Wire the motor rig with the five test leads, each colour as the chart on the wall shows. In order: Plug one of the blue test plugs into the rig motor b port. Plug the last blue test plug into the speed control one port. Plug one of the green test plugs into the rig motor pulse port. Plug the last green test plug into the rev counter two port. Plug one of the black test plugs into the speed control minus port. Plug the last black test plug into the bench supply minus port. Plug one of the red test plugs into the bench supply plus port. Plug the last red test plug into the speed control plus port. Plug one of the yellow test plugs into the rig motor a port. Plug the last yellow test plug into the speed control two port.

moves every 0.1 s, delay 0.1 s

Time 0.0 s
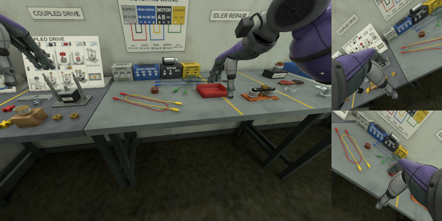C536 R547541336500600500483500598096t515488623i521606624m504606625r487607622e608531280 L422523318500600500517500401096t515512623i521394624m504394625r487393622e387515243

hold
R500498500 L500498500
R500492499e498496501 L500492499e502501506
R500485499e497491501 L500485499e503499509
R500480500e497485500 L500480500e504493508
R500475500e496481500 L500475500e506488508
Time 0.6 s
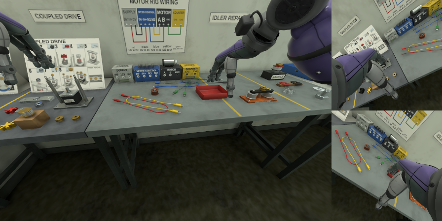C536 R547540337500600500483500598096t515488623i521606624m504606625r487607622e607533282 L422522318500600500517500401096t515512623i521394624m504394625r487393622e388519247

R500471500501500500500e496479501 L500471500e507485509
R500475500e497481500 L500475500e506486506
R500482500e498484500 L501482500e503489504
R500483500e498483499 L500482500501500500500e503488503
R500479500e498480499 L500479500e504485503
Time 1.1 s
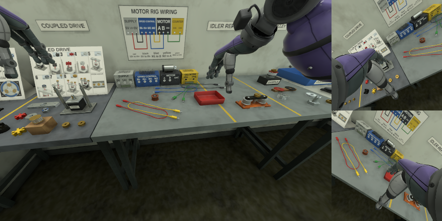C536 R546538339500600501483499598096t515488623i521606624m504606625r487607622e605534284 L421520321500600500517500401096t515512623i521394624m504394625r487393622e390522253

R500480500e498481499 L500481500e504485503
R500479500e498480499 L500480500e504484503
R500478500e498479499 L500478500e505482504
R500479500e498479499 L500478500e505483504
R500480501e498480499 L500480501e505484504
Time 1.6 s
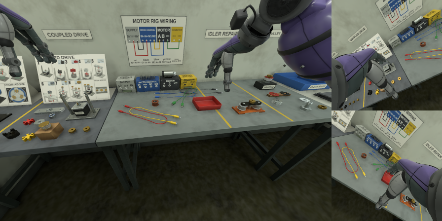C536 R546538342500600501482499598096t515488623i521606624m504606625r487607622e603534286 L421519323500600501517501401096t515512623i521394624m504394625r487393622e392525257

R500483501e499481498 L500483501e505487504
R500489501499500500500e501484497 L500489501499500500500e505490502
Le504498504
L500501501
hold
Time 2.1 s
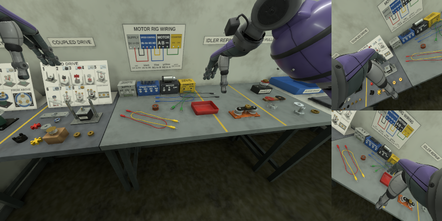C536 R546541344500600500483500598096t515488623i521606624m504606625r487607622e603535287 L420522326501600500517500401096t515512623i521394624m504394625r487393622e394528261

hold
hold
hold
hold
Ri501500500r500487501
Ri502500500m501500500r500460494
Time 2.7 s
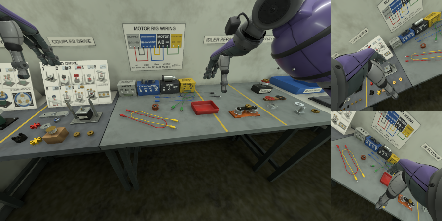C536 R546540344500600500483500598096t515488623i521606624m504606625r487606622e603535287 L420522326500600500517500401096t515512623i521394624m504394625r487393622e394529261

Ri502500500m502500500r502439468
Rm502500500r503450451
Rr503477454
Rr501496475
hold
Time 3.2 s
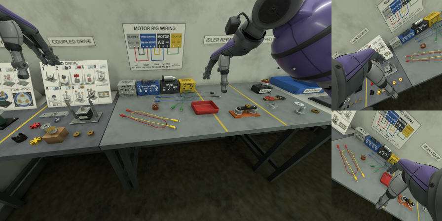C536 R546540344500600500482500598096t515488623i523606624m506606625r490540571e603535287 L420522326500600500517500401096t515512623i521394624m504394625r487393622e394529261

Rr500500497
B501499501
B504496504
B509492508
B513487512
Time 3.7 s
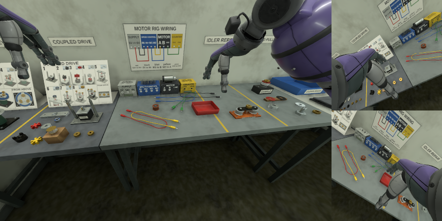C536 R546540344500600500483500598096t515488623i523606624m506606625r490540566e603535287 L420522326501600500517500401096t515512623i521394624m504394625r487393622e395529262

B517484516
B521480520
B524477523
B527475525
B530472528
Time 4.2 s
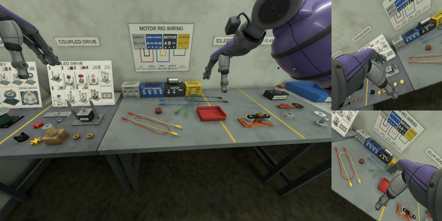C536 R546540344500600500483500598096t515488623i523606624m506606625r490540566e602535285 L420522326500600500517500401096t515512623i521394624m504394625r487393622e394529261

B533470530
B535468532
B537466534
B539464537
B540464537
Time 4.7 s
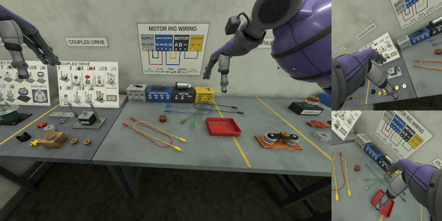C536 R546540344500600500483500598096t515488623i523606624m506606625r490540566e602535284 L420522326501600500517500401096t515512623i521394624m504394625r487393622e394529261

B540464537
B540463538
B540463537
B539464536
B538465535
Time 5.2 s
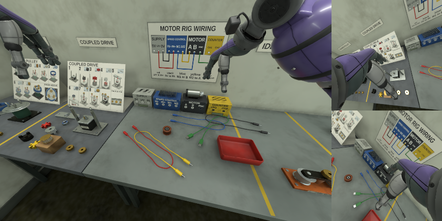C536 R546540344500600500483500598096t515488623i523606624m506606625r490540566e602535284 L420522326500600500517500401096t515512623i521394624m504394625r487393622e393529260

B537467535
B535468533
B533470531
B530472528
B527475525
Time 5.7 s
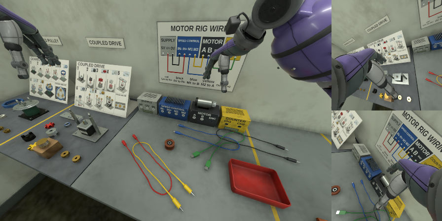C536 R546540344500600500482500598096t515488623i523606624m506606625r490540566e602535284 L420522326500600500517500401096t515512623i521394624m504394625r487393622e394529261

B523478521
B519482518
B515486514
B511489511
B507493507
